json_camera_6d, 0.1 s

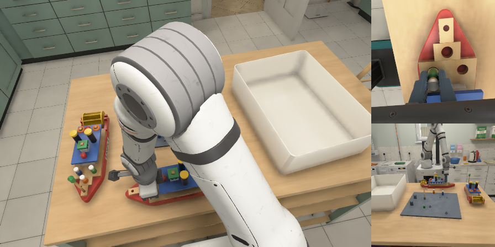R -107 222 761, 5 61 79, -20 -77 60, 17. Base. Camera 796, -5 -61 -79
{"arm": {"position": [-0.107, 0.222, 0.761], "rotation": [-0.978, 0.190, -0.084, -0.201, -0.771, 0.604], "gripper": 0.017}, "base": [0.000, 0.000, 0.000]}

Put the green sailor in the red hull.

{"arm": {"position": [-0.107, 0.225, 0.766], "rotation": [-0.978, 0.190, -0.084, -0.202, -0.771, 0.604], "gripper": 0.000}, "base": [0.000, 0.000, 0.000]}
